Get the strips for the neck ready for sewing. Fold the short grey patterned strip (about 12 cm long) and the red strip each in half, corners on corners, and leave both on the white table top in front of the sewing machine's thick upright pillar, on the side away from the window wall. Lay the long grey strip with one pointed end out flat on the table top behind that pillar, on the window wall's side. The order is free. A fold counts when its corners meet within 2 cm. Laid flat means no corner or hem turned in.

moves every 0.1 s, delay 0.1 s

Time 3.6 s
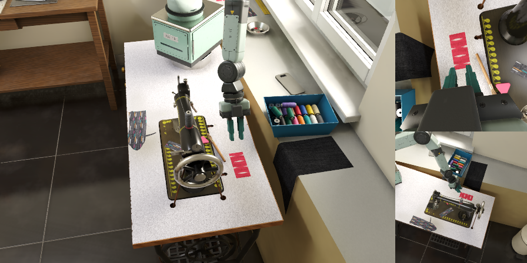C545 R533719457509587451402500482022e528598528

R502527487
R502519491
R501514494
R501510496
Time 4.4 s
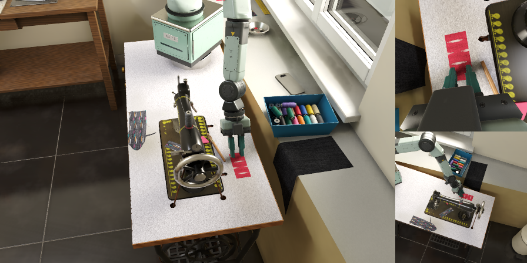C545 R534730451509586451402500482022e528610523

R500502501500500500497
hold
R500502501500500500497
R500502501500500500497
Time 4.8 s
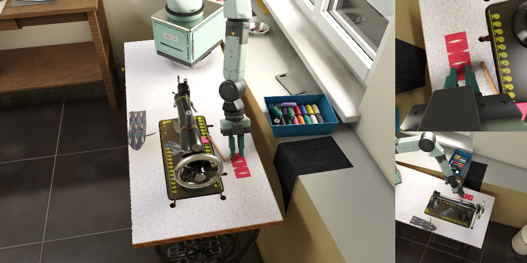C545 R534730451509586450402500482017e529610523

R500502501500500500497
R500502501500500500497
R500502501500500500497
R500502501500500500497
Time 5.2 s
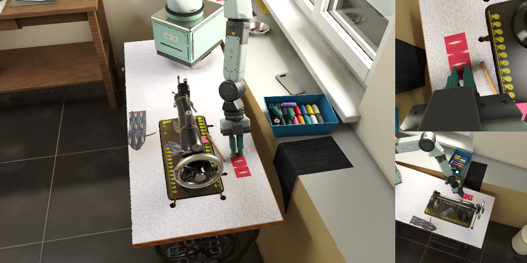C545 R534730451509586450402500482012e529610523

R500502501501500500497
hold
R500502501500500500497
hold
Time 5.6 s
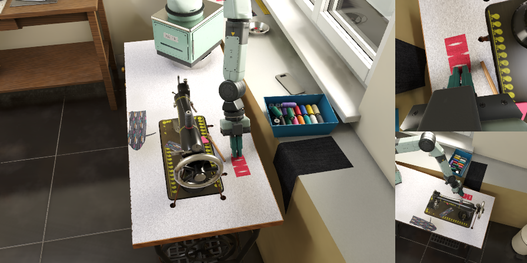C545 R534730451509586450402500482002e529610523

hold
R500497501
R500489502501500500497
R500474503
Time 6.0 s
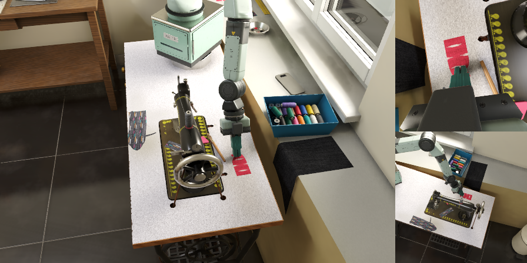C545 R534729452509586450402500482001e529608523

R500461505
R499453506
R499452506
R499459505
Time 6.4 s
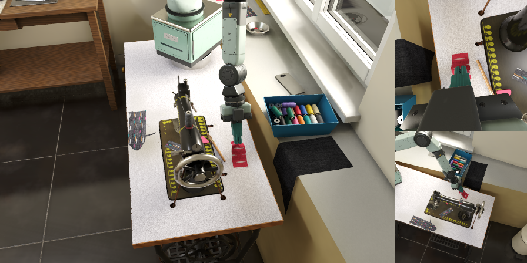C545 R534711454509586450402500482001e523592528

R499471504
R499484502
hold
R500499500
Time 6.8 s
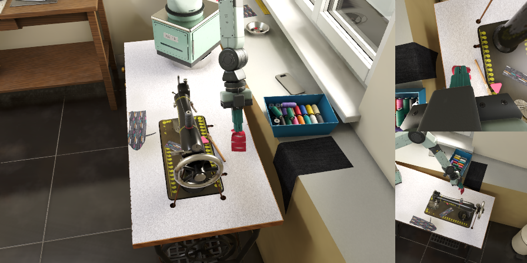C545 R534703455509586451402500482001e519586531

hold
hold
hold
hold
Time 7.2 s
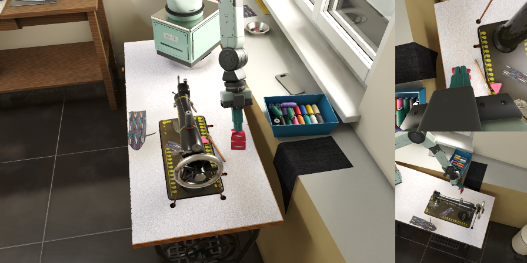C545 R534703455509586451402500482001e519586531

hold
R499491501
R498481503499500500500
R496466505
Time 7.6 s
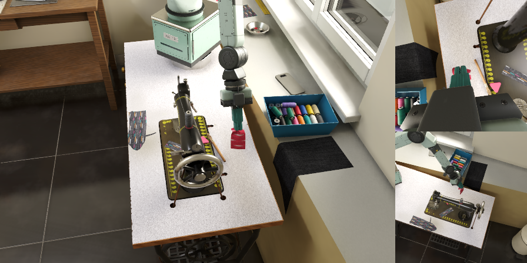C545 R533699456509586450402500482001e518583533

R495456508499500500500
R493449508498500500500
R492446509498500500500e470465526
R489446509
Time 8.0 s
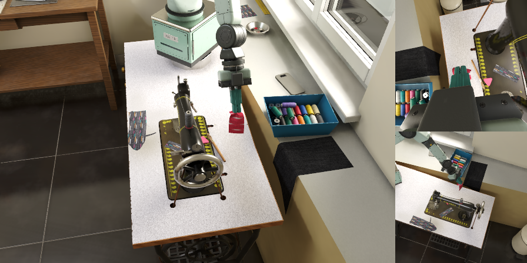C545 R530676460509585448402500482001e508569542

R484447507498501499500
R476453504498501499500
R466457501498501500500
R456468497499501500500
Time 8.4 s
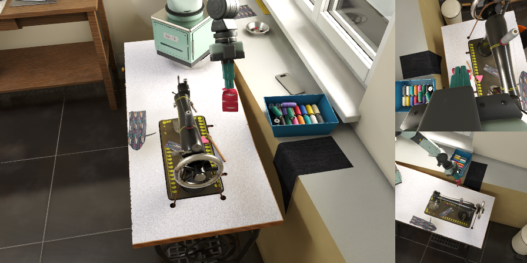C545 R521659461509583445401500483001e493559552

R450479494499502500500
R447490491
R445495489500502500500
R444499488500502499500
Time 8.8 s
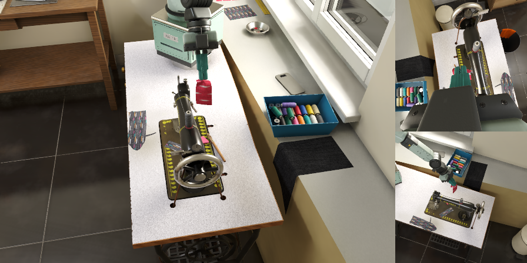C545 R499653457508583445401500486001e478557555

R446500488499502499500
R444501488499503500500
R447504487
R447510485499503500500
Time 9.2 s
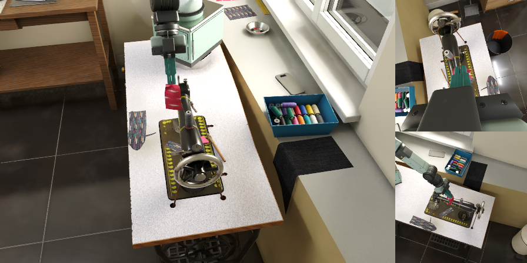C545 R474654450506582444401500489001e464561553

R452518483e467521487
R460528480500501500500e468527480
R469538478501499500500
R482546478501497500500
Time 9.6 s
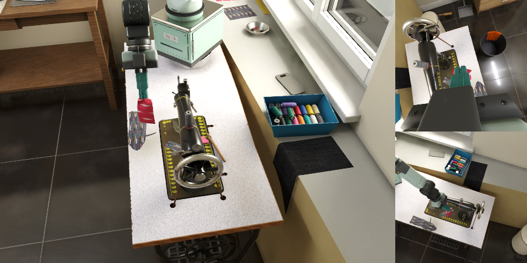C545 R458667442507583444401501489001e451572545

R491550479501497501500
R498551479501497501500
R502550479
R502552479501498500500
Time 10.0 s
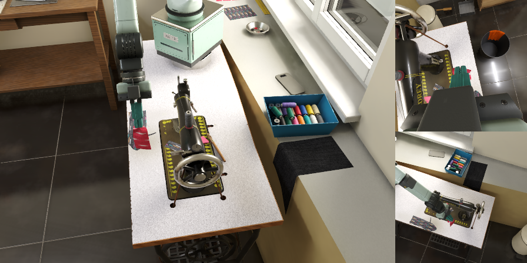C545 R457686434508584446401500485001e447588532

R502549480500498500500
R502546482500498500500
R503540484
R502534486
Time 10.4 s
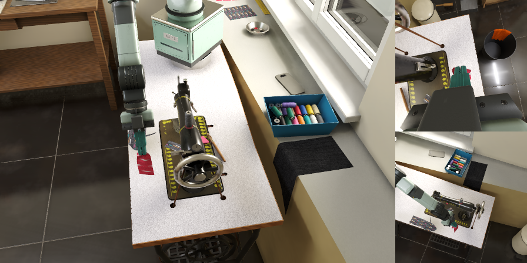C545 R458705426510584446402500483001e447605522

R502530488500500500500
R502530489
R503528489
R503525491
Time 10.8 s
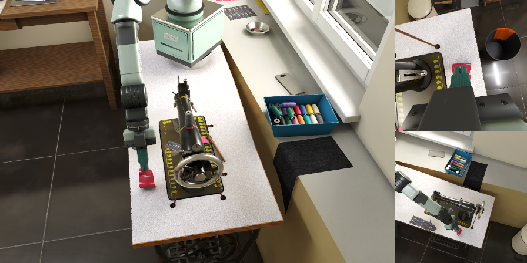C545 R460719421510584447402500482001e449618517

R501519493
R500510496
R501504498
hold
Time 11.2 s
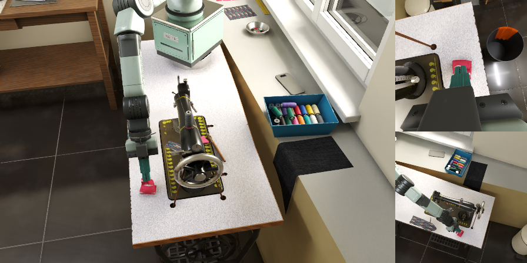C545 R460722419510584446402500483001e450624515

hold
R501505496
R503511492
R503514492
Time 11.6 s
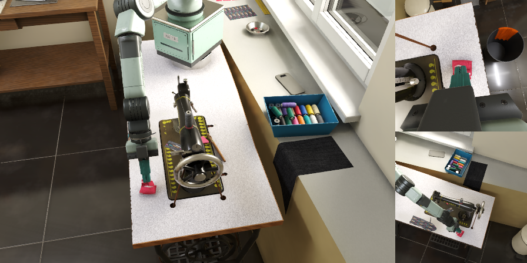C545 R461725418510584447402500483001e451627515

R502513493499500500500
R501512495
R501510498500500500523
R500505499
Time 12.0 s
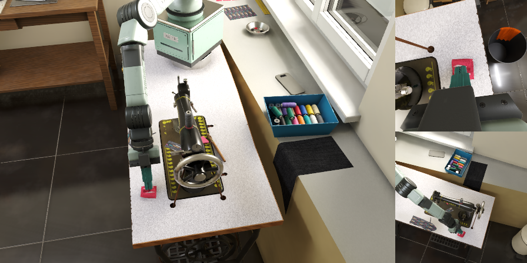C545 R461730416510584446402500482001e452633514

hold
hold
hold
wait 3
R499493502
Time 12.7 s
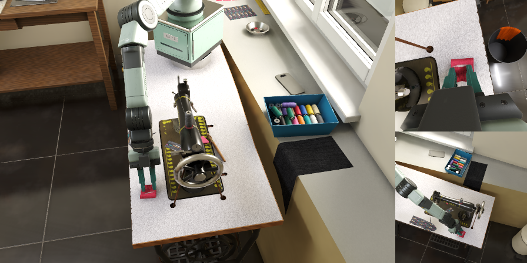C545 R461730416510584446402500483024e452633514

R499484506
R498476515
R497472524501499500497
R498477530501495500500
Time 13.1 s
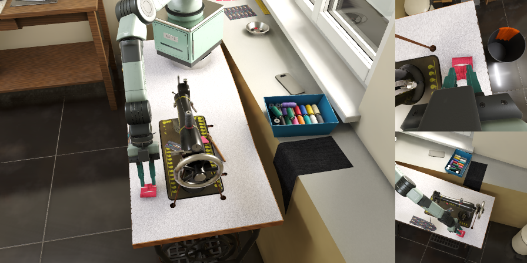C545 R460721421510584446402500482021e450621516

R502484532501490500497
R505492531501486500500
R506494529501483500500
R507496529500481500500
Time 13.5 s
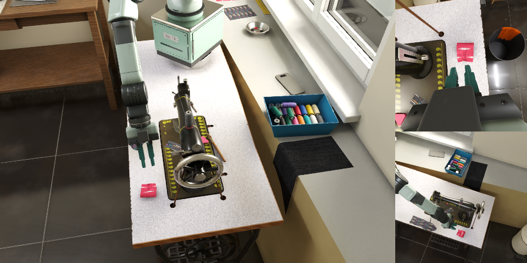C545 R461717433517584449405500468018e440612524

R507497529500481500500e464506524
R507497530500482499500
R507496529500482499500
R508497529500481499500
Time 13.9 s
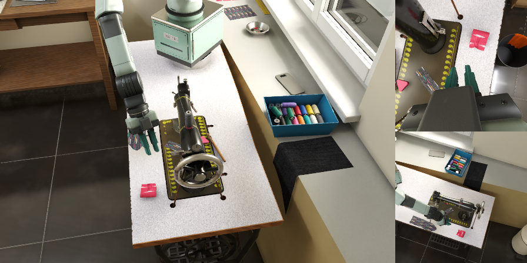C545 R464715445530584455417500444018e425615533

R507497530500481500500
R507497531500481500500
R507497530500482500500
R506497530500482499500
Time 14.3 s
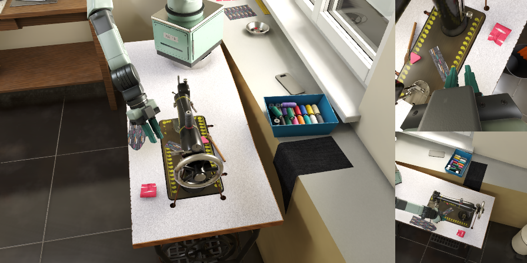C545 R467714458541584465436500423018e416618542

R506497527500484499500
R505498521500487500500
R503498514500492500500
R501499507500496500500
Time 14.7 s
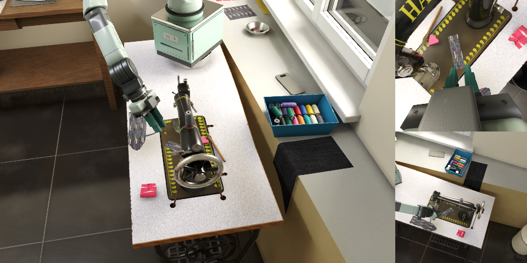C545 R469712469548584474454499411018e411621547

hold
hold
hold
R503506498
